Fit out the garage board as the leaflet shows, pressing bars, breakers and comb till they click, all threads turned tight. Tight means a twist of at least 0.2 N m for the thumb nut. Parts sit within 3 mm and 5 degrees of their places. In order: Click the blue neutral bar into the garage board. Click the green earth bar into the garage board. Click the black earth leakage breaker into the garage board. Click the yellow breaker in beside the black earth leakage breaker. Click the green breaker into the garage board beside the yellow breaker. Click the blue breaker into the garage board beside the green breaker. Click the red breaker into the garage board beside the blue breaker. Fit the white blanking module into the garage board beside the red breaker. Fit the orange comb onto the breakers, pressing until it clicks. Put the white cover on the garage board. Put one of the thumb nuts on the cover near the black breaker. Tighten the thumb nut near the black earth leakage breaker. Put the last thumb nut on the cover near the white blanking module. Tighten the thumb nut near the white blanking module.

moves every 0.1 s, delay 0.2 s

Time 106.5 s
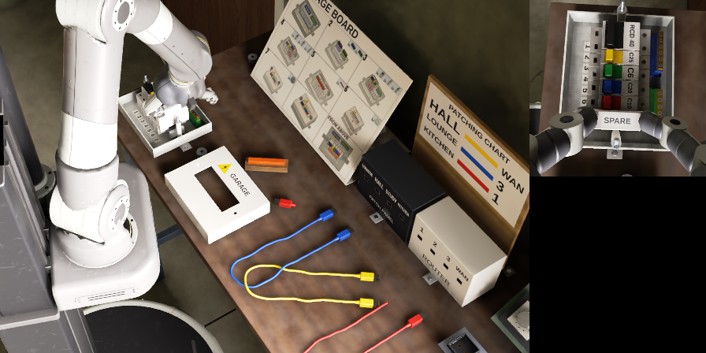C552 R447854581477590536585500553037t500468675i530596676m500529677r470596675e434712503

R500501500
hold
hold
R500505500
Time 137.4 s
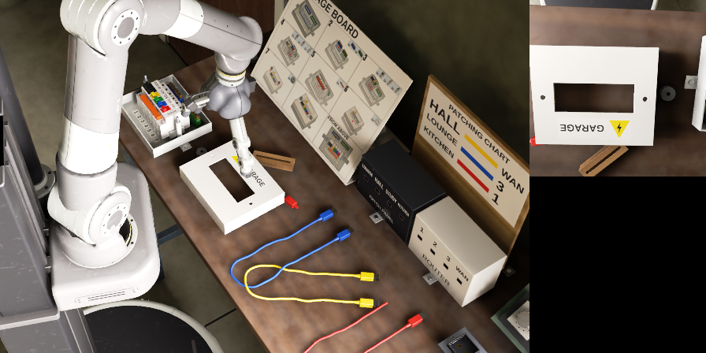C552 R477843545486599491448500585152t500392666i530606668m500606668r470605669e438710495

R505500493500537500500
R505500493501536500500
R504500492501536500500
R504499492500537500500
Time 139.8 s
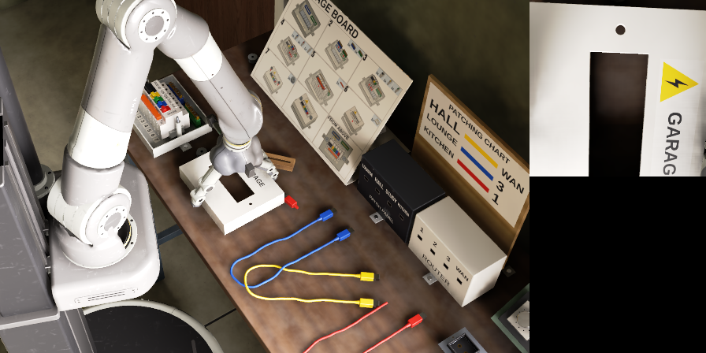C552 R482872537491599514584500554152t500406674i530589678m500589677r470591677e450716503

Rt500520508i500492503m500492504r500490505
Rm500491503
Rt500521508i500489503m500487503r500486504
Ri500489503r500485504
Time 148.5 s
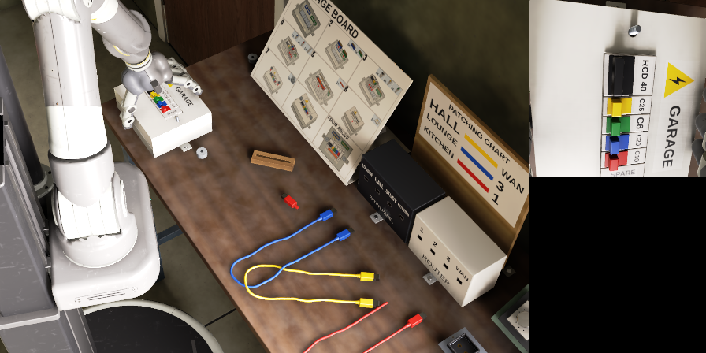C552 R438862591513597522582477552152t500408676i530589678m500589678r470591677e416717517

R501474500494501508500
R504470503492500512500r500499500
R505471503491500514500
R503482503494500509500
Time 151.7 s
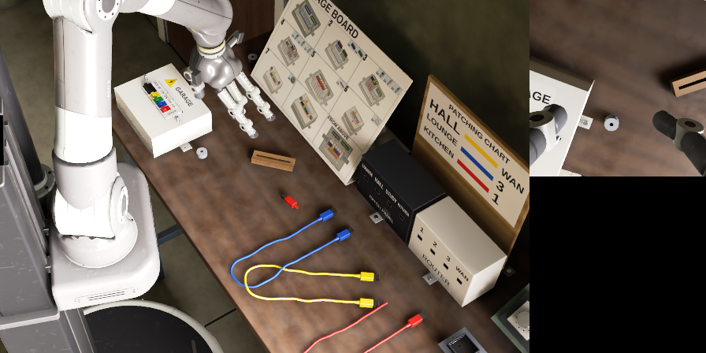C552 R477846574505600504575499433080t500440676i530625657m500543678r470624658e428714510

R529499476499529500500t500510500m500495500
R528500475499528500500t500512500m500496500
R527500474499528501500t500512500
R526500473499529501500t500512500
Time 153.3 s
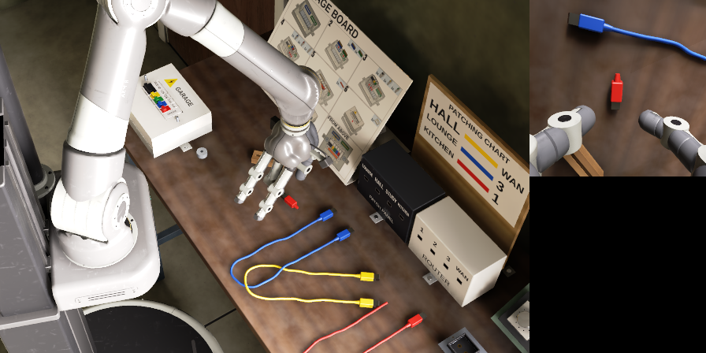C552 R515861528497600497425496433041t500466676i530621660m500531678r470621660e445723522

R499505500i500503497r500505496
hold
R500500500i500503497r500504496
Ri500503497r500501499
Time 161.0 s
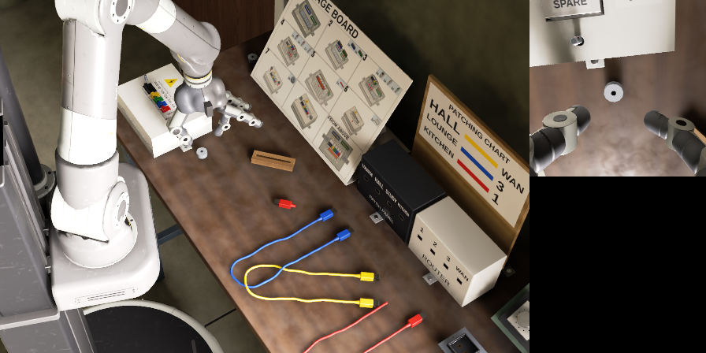C552 R465861563500600499591500542052t500461676i530621660m500536678r470624657e433715510

hold
hold
hold
R500511499t500509500i500503497m500491500
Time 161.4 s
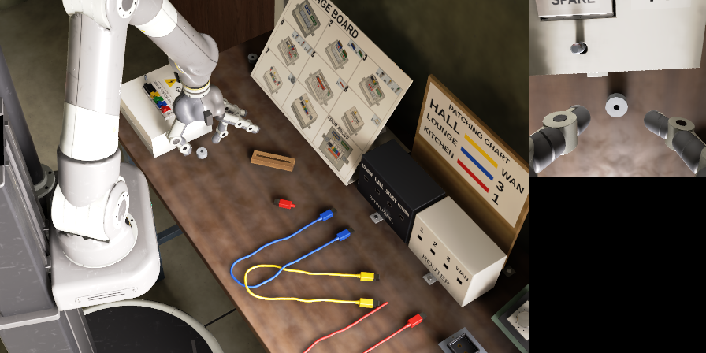C552 R464866563500600500589500545052t500461676i530621660m500536678r470624657e434717514

R500522499t500513500m500488500
R500519500t500513500m500487500
R500509500t500513500m500488500
Rt500504499m500495499r500499501
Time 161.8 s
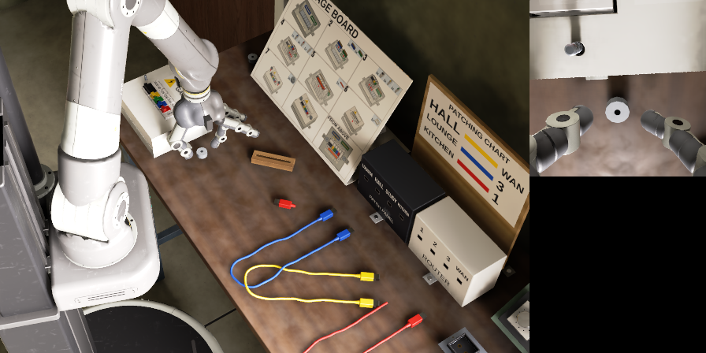C552 R464871563500600500589500545041t500466676i530621660m500530678r470624657e436719518

Rt500508498i500501499m500490497r500495505
Rt500510496i500497503m500485494r500493506
Rt500511497i500493505r500493506
Rt500510497i500492506r500492506
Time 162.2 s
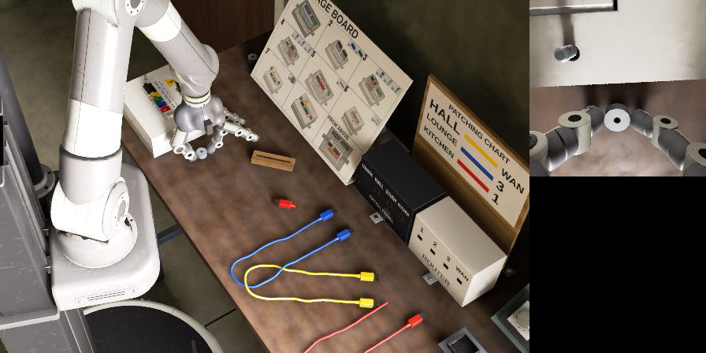C552 R464873563500600500589500545023t500475676i530620661m500521678r470623658e437720520

Ri500493505r500492506
Ri500492505r500492506
Ri500493505r500492505
Ri500493504r500492505
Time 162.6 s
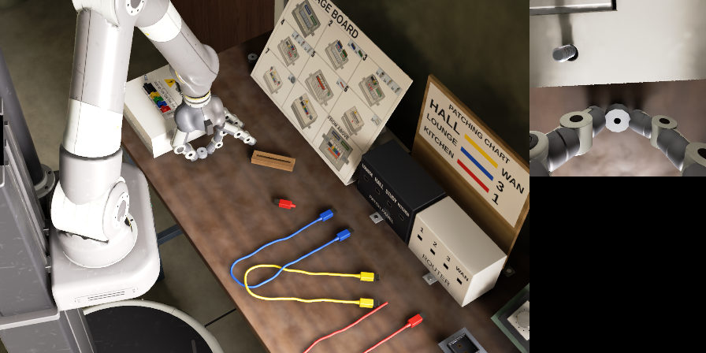C552 R464874563500600500589500545020t500477676i530612667m500520677r470614666e437720520

hold
R500499500i500499500r500494504
R500494500i500497501r500495503
R500485500i500496502
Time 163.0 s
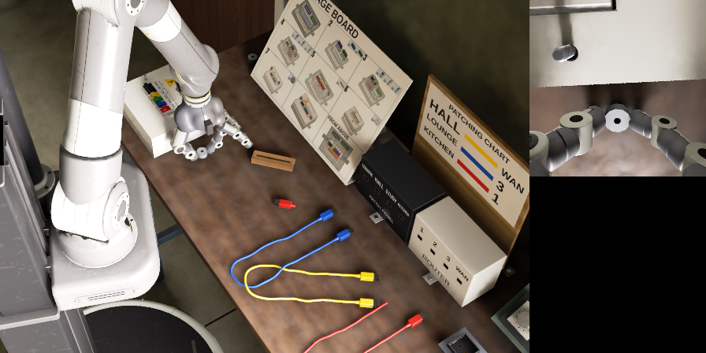C552 R464874563500600500589500545020t500477676i530604673m500520677r470605671e437720520

R499472501i500495503r500499500
R496461506i500495502
R489456518500499501500r500499500
R482458530r500497501
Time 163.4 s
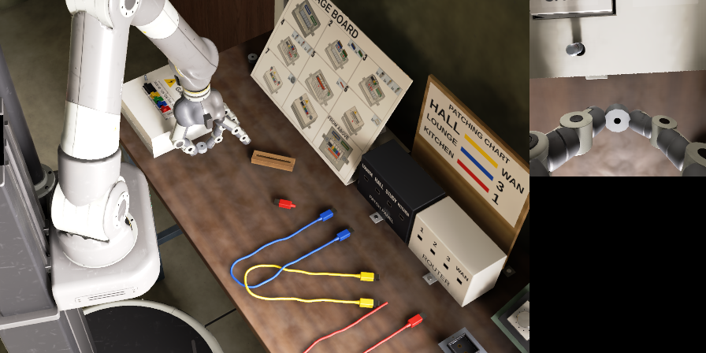C552 R464869563500600500589500545019t500477676i530601674m500520677r470601674e434717514

R473469541499498500500i500497501r500496502
R467481547499497500500
R464492549500496500500i500498501r500496501
R464498547500497500500
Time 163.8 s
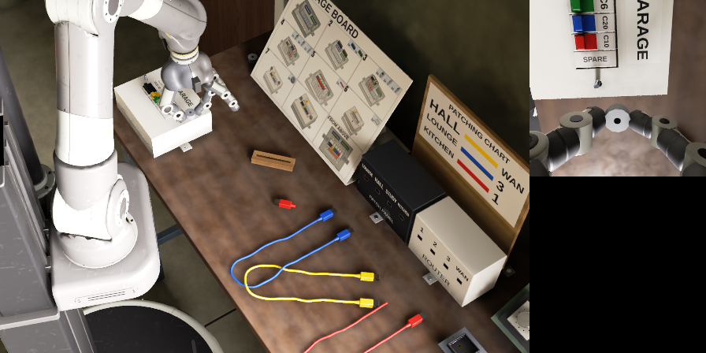C552 R458850573500600501589500546019t500477676i530596675m500520677r470599675e429713508

R463500543500497500500
R464501539501497500500
R468502534501498500500
R475504529501498501500
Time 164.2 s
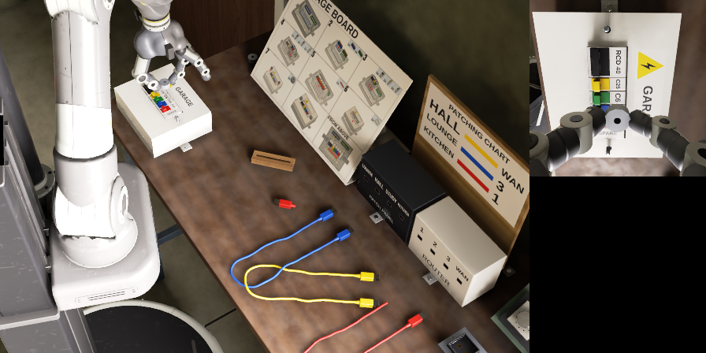C552 R442847594500600499587500550019t500477676i530594676m500520677r470594676e425718519

R485506519
R494506509
hold
hold
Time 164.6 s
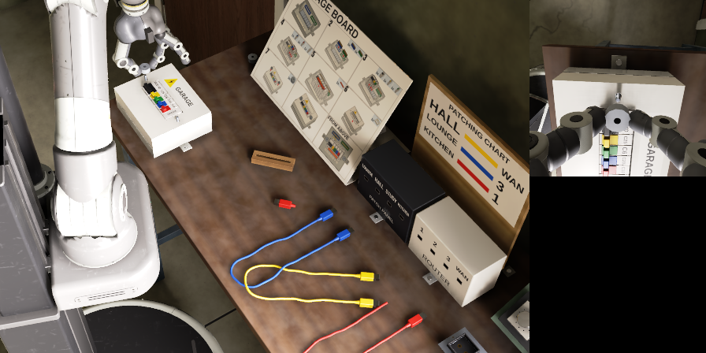C552 R429848608500600500585500553019t500477676i530594676m500520677r470594676e421723528

R500500499
hold
R500500500
R500502500
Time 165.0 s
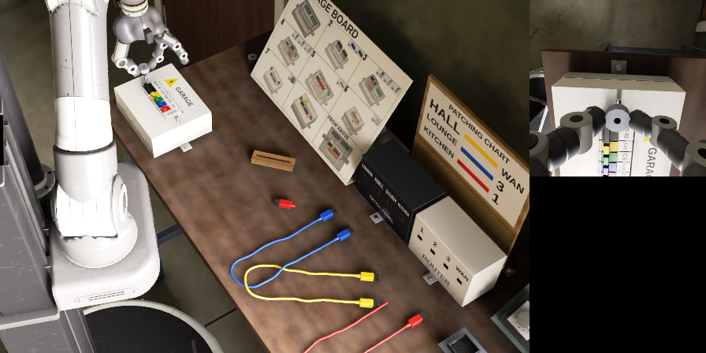C552 R428850610500600500585500553019t500477676i530594676m500520677r470594676e421724529

R501504501500500499500
R501505501
R500506500
R500506499
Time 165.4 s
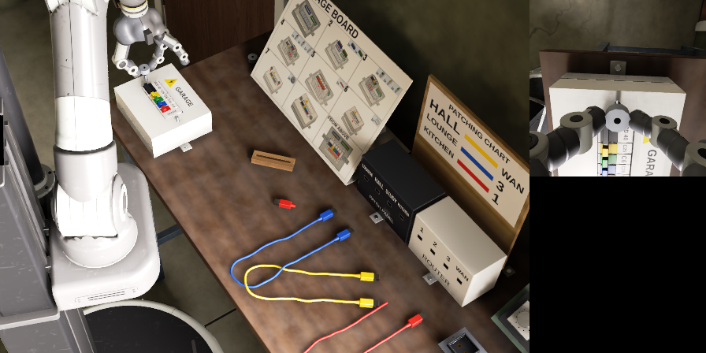C552 R429851610500600500585500553019t500477676i530594676m500520677r470594676e421724529

R500505500e496502503
R500505500
R499505500
R500505500
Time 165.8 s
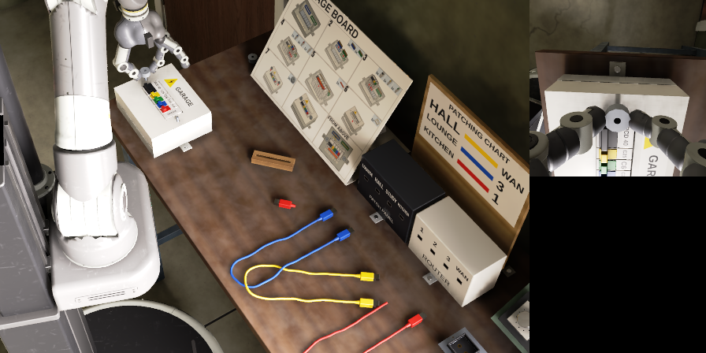C552 R428853610500600500585500553019t500477676i530594676m500520677r470594676e420725531

R500504500
R500503499
hold
R500500500
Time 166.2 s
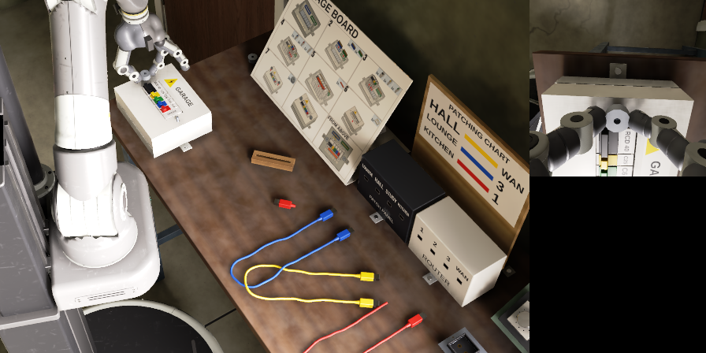C552 R428856610500600500585500553019t500477675i530594676m500519677r470594676e420726532

hold
Rt500507498m500490497
Rt500503499m500496499
Rt500499500m500501500
R500499500t500498500m500502500
R500498500t500497500m500503500
R500492500t500496500m500504500
R500485499i500502499r500502499
R500488499t500497500i500514493m500503500r500513494
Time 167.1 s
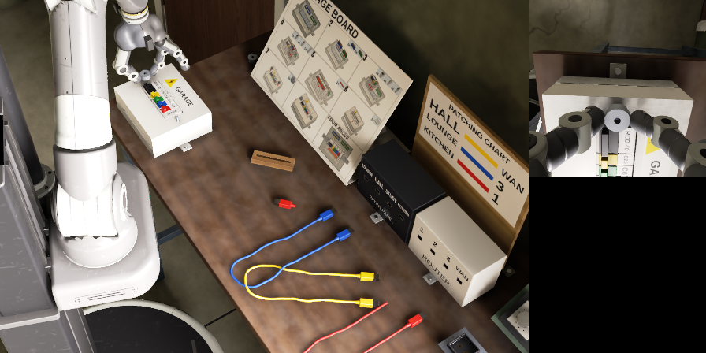C552 R428855610500600500585499553022t500476676i530594676m500521678r470594676e420726531

Ri500517491m500502500r500520489
Ri500517490m500502500
R500500500t500499500i500516489r500516489
R500499499500497500500t500503500i500515488m500498500r500514489
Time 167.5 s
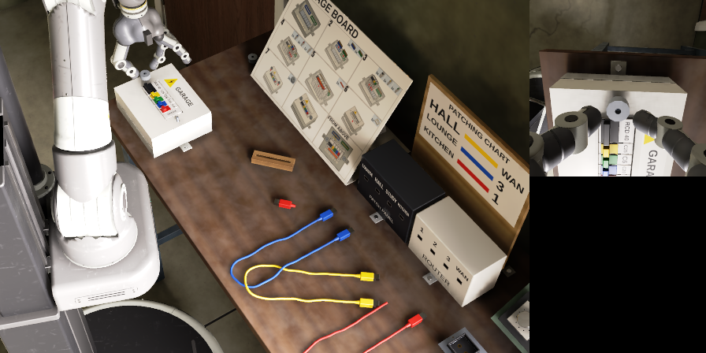C552 R428851610500600500585499553030t500472676i530605671m500525678r470604671e420724529

R500500500499480500500t500505500m500496500
R500500500499461500500
R500500500500452500500t500505500i500503498m500496500
R500500499500450500500t500505500m500496500
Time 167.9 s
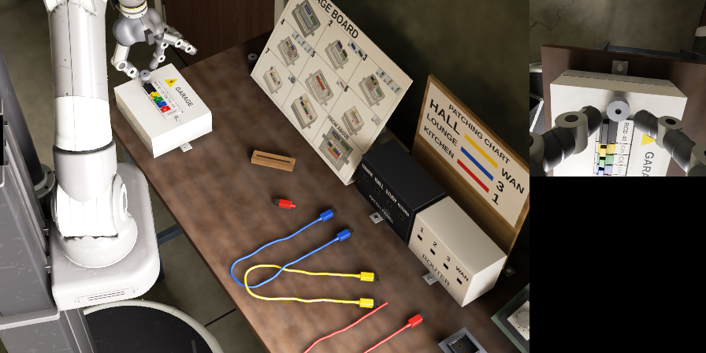C552 R428851610501600500577500564028t500473676i530622659m500525678r470622659e421724530

R500500499500451500500t500505500
R500500500500451501500t500505500m500496500
R500500500499450500500t500505500m500496500
R500500500499450500500t500505500
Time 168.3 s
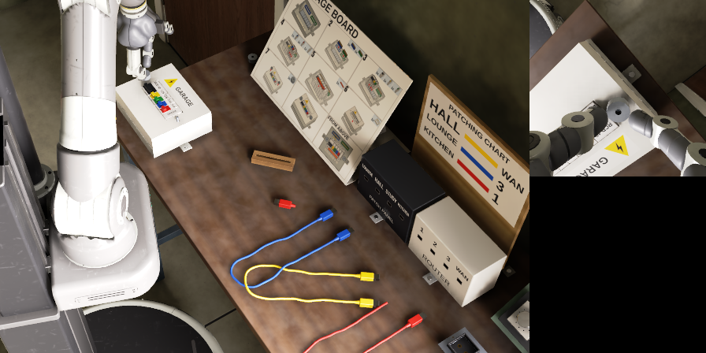C552 R428851610501600500521500598019t500478676i530626656m500521678r470624657e427724529

R500500500500451500500t500505500m500496500
R501500500500451500500t500505500m500496500e510501499
R501500499500451500500t500505500
R500500500500451500500t500505500m500496500
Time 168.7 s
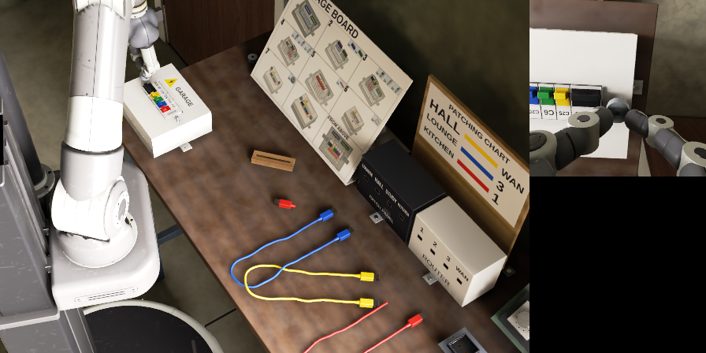C552 R428851610501600500439500579009t500484676i530625657m500516678r470624657e434725529

R500500500499450500500t500504500m500496500
R500500500499450500500t500503500m500496500
R500500500500451501500m500496500
R500500500500451501500m500495500
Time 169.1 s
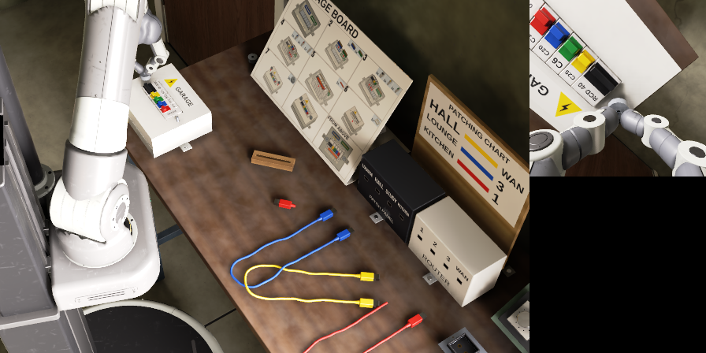C552 R428851610501600500403501523001t500489676i530625657m500513678r470624657e439726529

R500500500500450500500t500504499m500494498r500500501
R499501500500453500500i500495504m500495498r500496504
R500506499500471500500i500494505r500494505
R500511499500492500500i500494505r500493506e500504505
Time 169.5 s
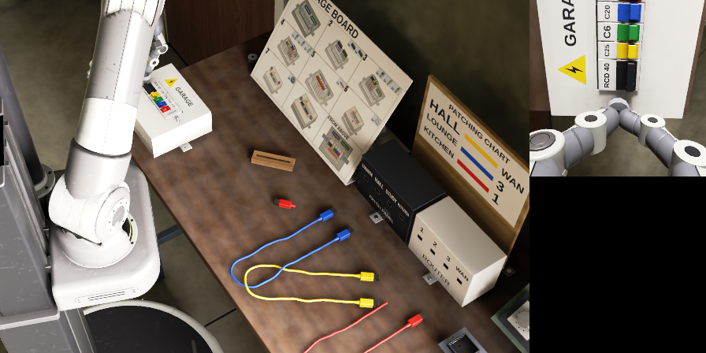C552 R428851610500600500420500440000t500490676i530625657m500510678r470625657e446728529

R499512499499518500500t500508497i500494505m500487495r500493506e492502506
R499512499499540500500t500523487i500494505m500464479r500492506
R499512499499550501500t500536476i500493505m500447459
R499512498499552501500t500539472i500493505m500444452r500494504
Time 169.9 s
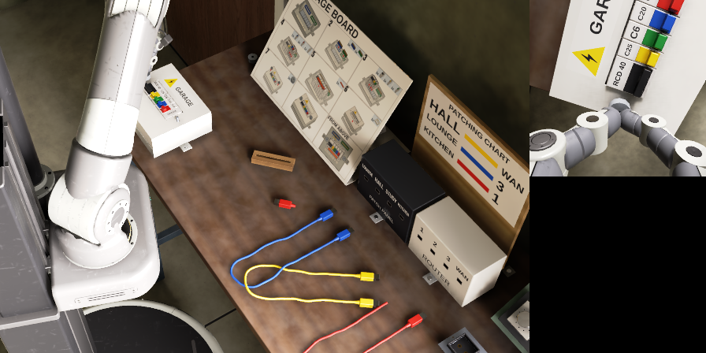C552 R429851610501600501430501429000t500492675i530618662m500510678r470618662e446728529

R499511497499552501500t500538473i500494504m500445453r500492505
R499511498499552501500i500492505m500445454r500492505
R498511498499552501500t500537474i500493504r500492505
R498511499500552501500i500493504r500492504
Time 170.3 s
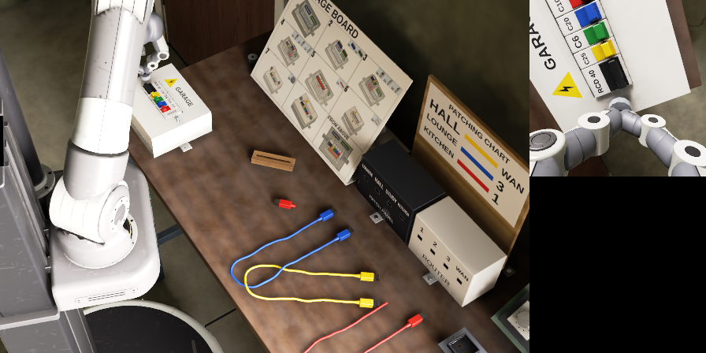C552 R429852610501600501400501497000t500494674i530610668m500509677r470610668e440727529

R498511499500552500500i500494503r500494503
R498511500500551500500i500494503r500495502
R498511500500551501500r500495502
R498511500500552501500i500495502r500495502e484502505
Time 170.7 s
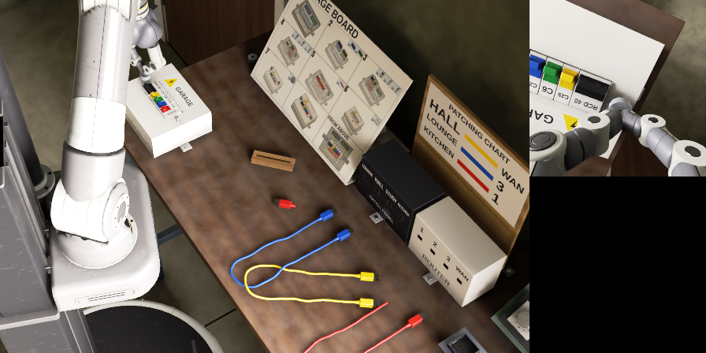C552 R429852610501600500428500569000t500494674i530603673m500509677r470600674e434726530

R498511501500552500500e482502505
R498511501500552500500i500496501e484502505
R499511502500551500500i500498501
R499511502500551500500
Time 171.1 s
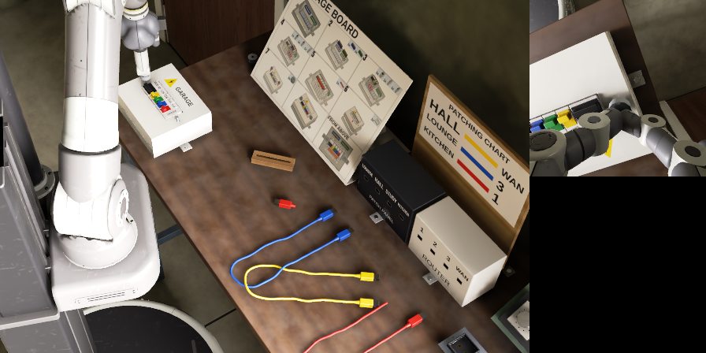C552 R429852609500600500488500599000t500494674i530597675m500509677r470596676e428725530

R500511502501552500500
R500510502501552499500
R501510502500552499500
R501511502500552500500
